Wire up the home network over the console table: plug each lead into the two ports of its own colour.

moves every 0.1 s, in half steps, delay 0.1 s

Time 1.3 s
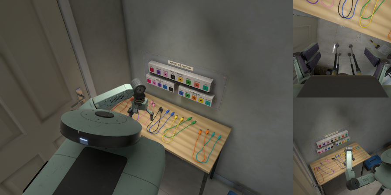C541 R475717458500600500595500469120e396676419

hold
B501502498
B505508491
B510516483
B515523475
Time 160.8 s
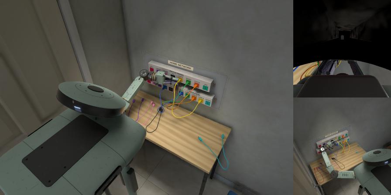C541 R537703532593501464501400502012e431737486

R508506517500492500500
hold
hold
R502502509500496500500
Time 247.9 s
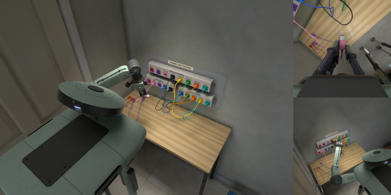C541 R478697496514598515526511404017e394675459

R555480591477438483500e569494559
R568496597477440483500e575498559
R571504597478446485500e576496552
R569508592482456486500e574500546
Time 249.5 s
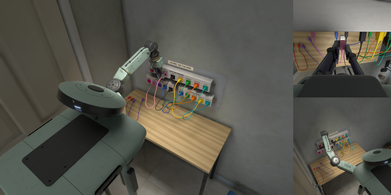C541 R511700544527596500579478443017e438677483

hold
R504502504
R509502510
R512502513
R511500512
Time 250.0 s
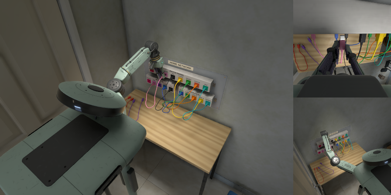C541 R512700545527596500579478443017e441677484

hold
hold
hold
R504498507
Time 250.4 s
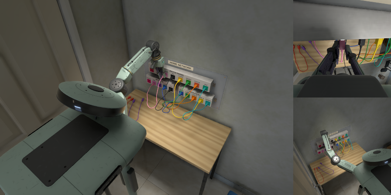C541 R513700546526596500579479443016e442677484

R509500513
R511500515503498497500
R512502516
R513502518
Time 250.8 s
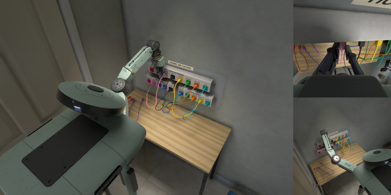C541 R514700547526597500579479443016e445677485

R516504521506498495500
R516504521
hold
hold
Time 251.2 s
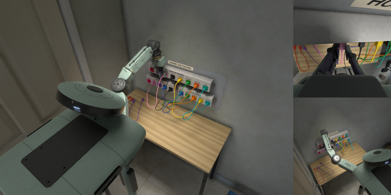C541 R514700548525597500579480442016e446677485

R517504522505496490500
R519506524
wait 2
R509502510503498495500
R500500500501500499510
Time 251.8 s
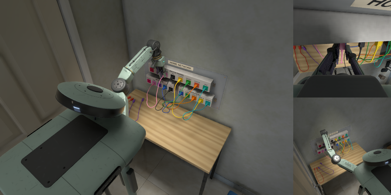C541 R514700548525597500579479443016e445677485

R499500499500500500507
hold
hold
R497500497
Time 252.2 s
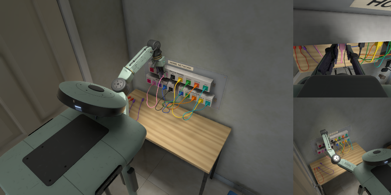C541 R514700548525597500579480442023e445677485

R491500487e478494493
R484500476e464496492
R480498472e458498492
R481500476e464498492
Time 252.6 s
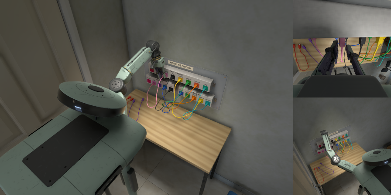C541 R511700544525597501579480443023e438676483

R488502487
R496500496
hold
R500500500500500500477
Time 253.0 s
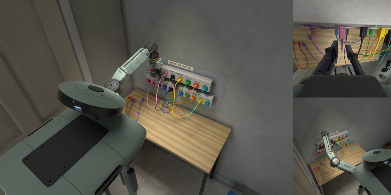C541 R509700542525597500579480443023e435676483

hold
hold
hold
hold
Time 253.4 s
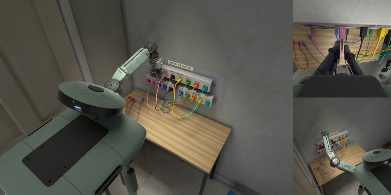C541 R509700542525597501579480443007e435676483

hold
hold
hold
hold
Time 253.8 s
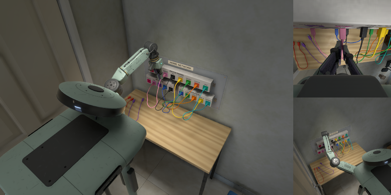C541 R509700542525597501579480443003e435676483

hold
R505500506499500499500
R511500512500500497500
R515502516502500496500
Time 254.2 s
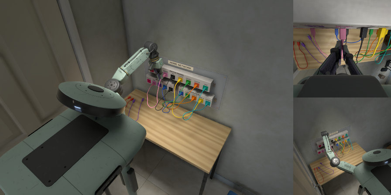C541 R509700542525597500579479443003e436676483

R515504516504500496500
R518504517
R519506518506498495500
R519506518
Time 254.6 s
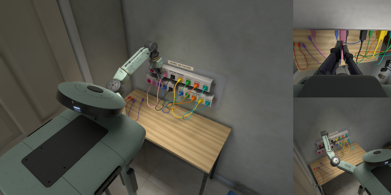C541 R510700543526597500580479443003e438677484

hold
hold
hold
R508504509503500497500
R500500500501500499524
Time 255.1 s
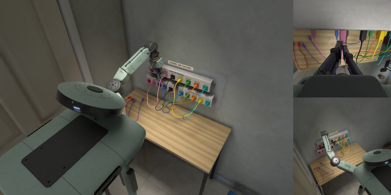C541 R510700543526597500580479443003e438677484

R499500499
hold
hold
R500502503500500500500
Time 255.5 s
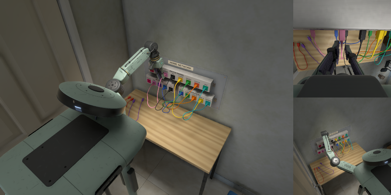C541 R510699543526596500579479443025e437677483

hold
R499498499
R496494496
R495486491
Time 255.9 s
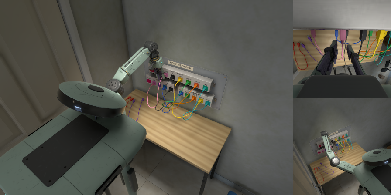C541 R510699543526597500579479443027e437677483

R491474487e492478488
R484462479e487476485
R470458476e478478485
R456462475
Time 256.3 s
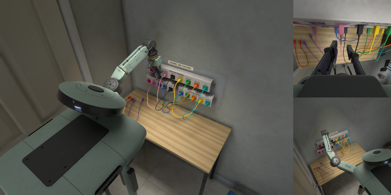C541 R506692539526597501579479443027e433672480

R439474483503496503500
R424484496507492507500
R411496518512486513500
R406506539513480515500e458486474
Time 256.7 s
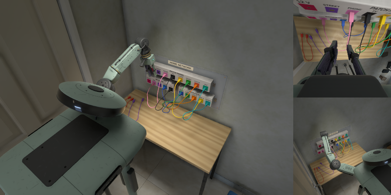C541 R490688538521598507584486447027e423670475

R401512557514474512500e463490477
R401516567514470509500e471500486
R414532566511472506500e474510491
R435546556511476503500
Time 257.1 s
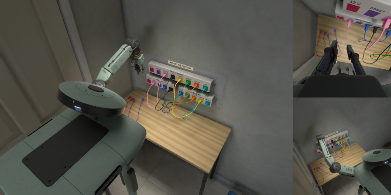C541 R470692551511597520593496464027e416670472

R457564542510482502500e467542505
R481578530508488503500e471556513
R499586523e479552513
R509588516e485546511
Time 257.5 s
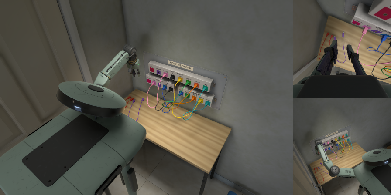C541 R464708559507596526596500474027e410680474

R509588513e487542509
R511590515e490542509
R511588515e494542511
R512590513e495546510
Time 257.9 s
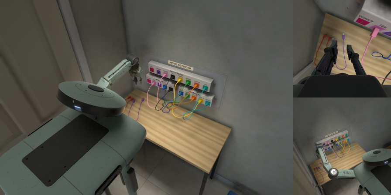C541 R466728562507596526596500474027e408689476

R512586513e498544510
R511584515e501540510
R509580513
R509568510
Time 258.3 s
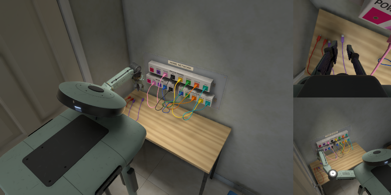C541 R468744565507596526596500473027e408696478

R507546507
R501530504
R501512501
R500504500
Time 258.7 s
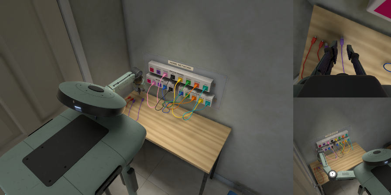C541 R469753566507596526596500474027e409702480

hold
hold
hold
R500512500501500499500
R500528500
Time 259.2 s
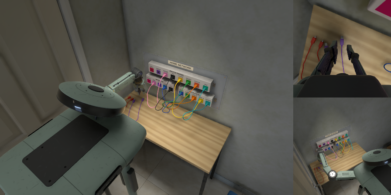C541 R469754566508596526596500473027e408703480

R499546501503502500500e493516498
R499554501
R499556499501502499500
R499550499501502499500
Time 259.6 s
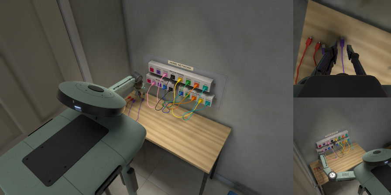C541 R469765566508596528596500472027e407708479

R500540500
R500528500
R500522500
R500516500
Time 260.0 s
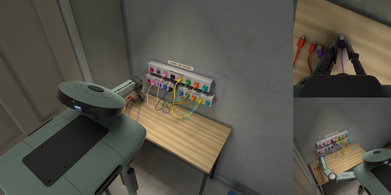C541 R469772566508596528596500472027e406712479

R500508500
hold
R500500500500500500473
hold
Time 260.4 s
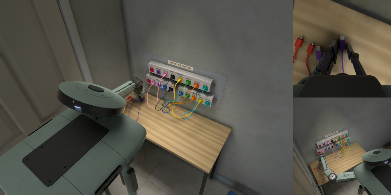C541 R469773566508596528596500472027e406713479

hold
hold
hold
hold
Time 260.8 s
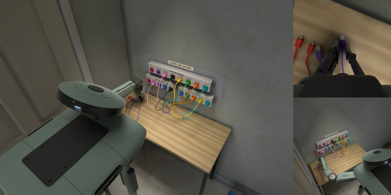C541 R469773566508596528596500472016e406713479

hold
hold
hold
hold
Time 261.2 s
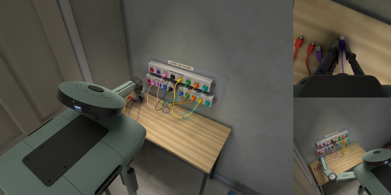C541 R469773566508596528596500472015e406713479

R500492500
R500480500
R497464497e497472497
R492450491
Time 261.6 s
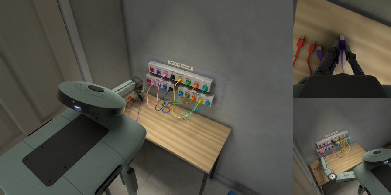C541 R469769566508596528596500472015e406710479

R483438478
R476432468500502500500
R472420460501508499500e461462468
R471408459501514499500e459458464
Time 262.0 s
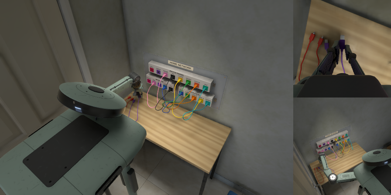C541 R464754560509595529595500469016e399703474

R475394466502522496500e468458467
R482384474502526496500e479460473
R484370479504530496500e487456477
R487372482507530496500e494458481
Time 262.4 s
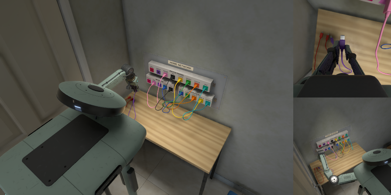C541 R460729553517594529588499452016e394693467

R491372484509528495500e497458481
R491368487510526493500e501460486
R495368491515522489500e501466486
R499370496521516484500e497474484
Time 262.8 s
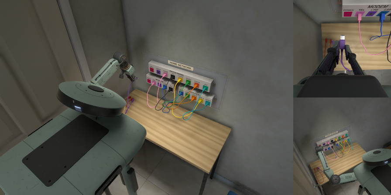C541 R458701550528590533577499436015e394685464

R506366500528510477500e492480483
R510366505533504473500e490486482
R511368509533500473500e494490487
R509368510531500472500e499486490
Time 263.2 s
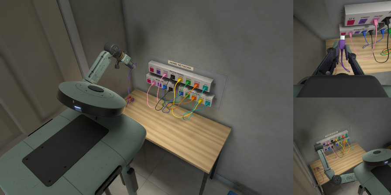C541 R459672551545575550574500433015e393681460

R507366507530500473500e505480493
R504368504527500476500e510476496
R504366502524500479500e518468500
R503368503521498478500e528472510
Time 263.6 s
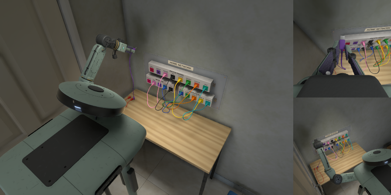C541 R461642552557554562574500432015e395675460

R501382501520498480500e532480517
R500402503518500484500e531486520
R500428503513500488500e529492520
R501456501507498493500e519496512
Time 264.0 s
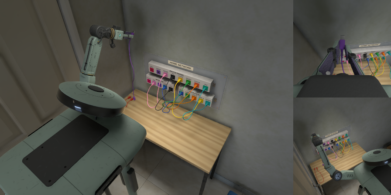C541 R461622552562540567574500432015e401671462

R500482503
R501494501
hold
hold
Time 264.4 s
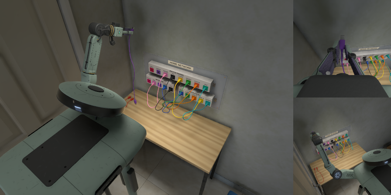C541 R461618552562538569574500433015e404670464

hold
hold
hold
hold
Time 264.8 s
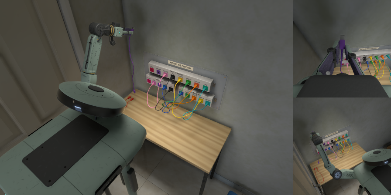C541 R461618552562538569574500433015e404670464

hold
hold
hold
hold
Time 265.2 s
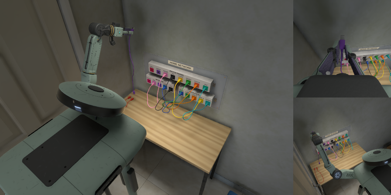C541 R461618552562538569574500433015e404670464

hold
hold
hold
hold
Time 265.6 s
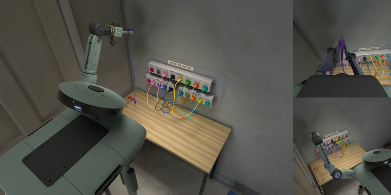C541 R461618552562538569574500433015e404670464

hold
R500500500501500499500
hold
hold
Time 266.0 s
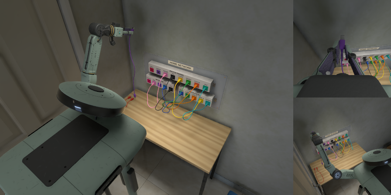C541 R461618552562537569574500433015e403671464

hold
hold
hold
hold
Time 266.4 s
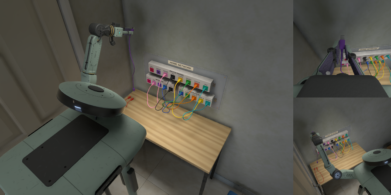C541 R461618552562537569574500433015e403671464

hold
hold
hold
hold
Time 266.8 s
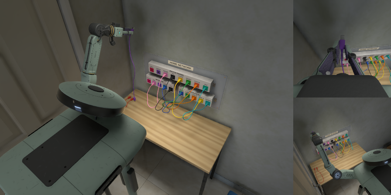C541 R461618552562537569574500433015e403671464

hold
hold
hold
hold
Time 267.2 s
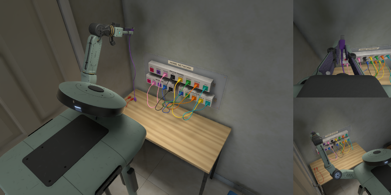C541 R461618552562537569574500433015e403671464

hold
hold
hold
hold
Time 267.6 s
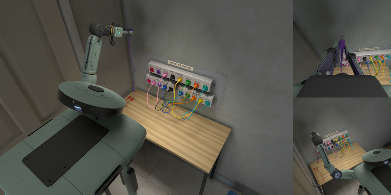C541 R461618552562537569574500433015e403671464

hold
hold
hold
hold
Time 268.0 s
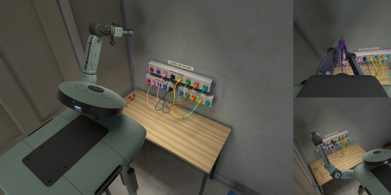C541 R461618552562537569574500433015e403671464

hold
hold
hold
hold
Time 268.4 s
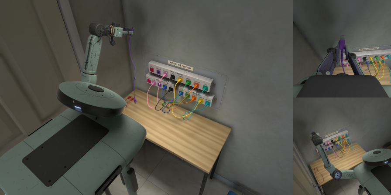C541 R461618552562537569574500433015e403671464

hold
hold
R499500493
R497500484500502500500
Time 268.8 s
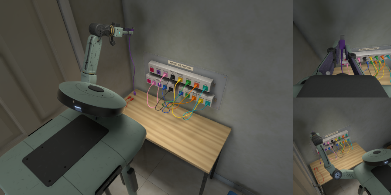C541 R461618551562537569574500433015e403671464

R495500470500504500500
R497500457500504500500
R504500448499506501500
R512500444499508501500e480504483
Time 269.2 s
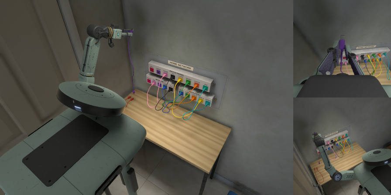C541 R460618543564537567572500431015e399673462

R524500440500510500500e481504485
R534500440500512500500
R543500434500514500500
R549500426499516501500
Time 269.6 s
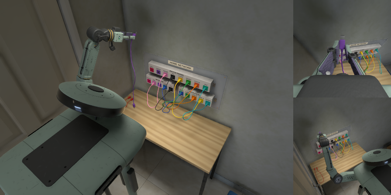C541 R467618529569537562567500425015e396675460

R556500412499518501500e496498496
R560500408500518500500e496498496
R567500407500520500500e503498503
R577500409499522499500e512494511
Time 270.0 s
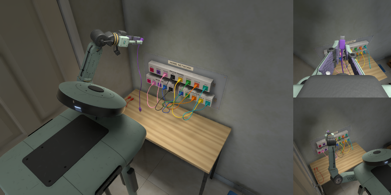C541 R479618512576537554558501418015e395675459

R581502419499522499500e520490514
R585504427500522500500e526490517
R577514439500518500500
R570526446500516500500
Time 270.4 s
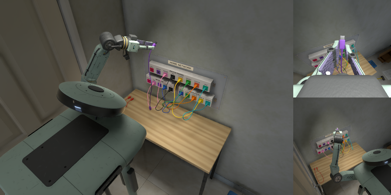C541 R498620494583538540543501410015e400673462

R561542454499514501500
R556556458497514503500e508518517
R549568464497512508500e501520513
R535578474495508512500e501518510
